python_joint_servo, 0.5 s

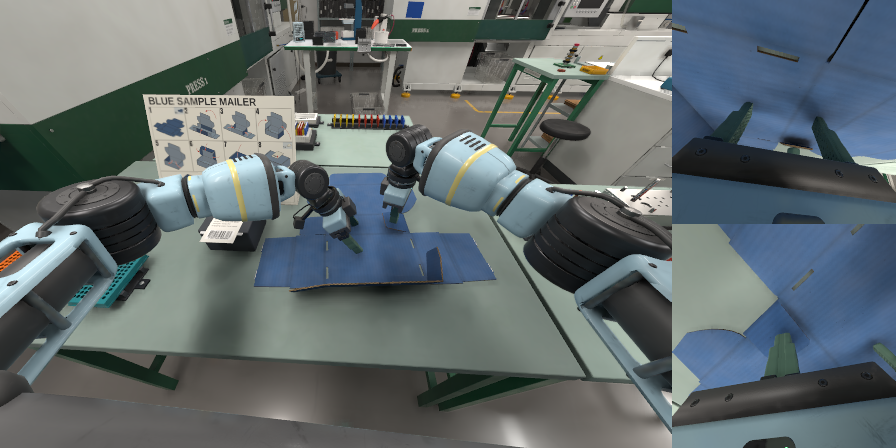R joints 109 11 -82 54 77 -92 -26, 641 -114 34, 1 -4 -100, -92 38 -2, 0. L joints 109 20 -94 77 101 -54 -32, 584 -10 18, 7 -52 -85, 99 12 0, 84. Torso joints 404. Base. Head 5 46. Camera 192 7 461, 69 6 -72, 9 -100 0
right.servo_j([1.896, 0.197, -1.426, 0.939, 1.352, -1.605, -0.449])
right.gripper.move(0.000)
left.servo_j([1.905, 0.348, -1.642, 1.336, 1.759, -0.940, -0.558])
left.gripper.move(0.084)
torso.move(0.404)
base.move(0.000, 0.000, 0.000)
head.move(0.086, 0.803)

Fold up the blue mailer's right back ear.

right.servo_j([1.930, 0.192, -1.463, 0.927, 1.401, -1.598, -0.953])
left.servo_j([1.890, 0.334, -1.660, 1.319, 1.741, -0.933, -0.562])
torso.move(0.403)
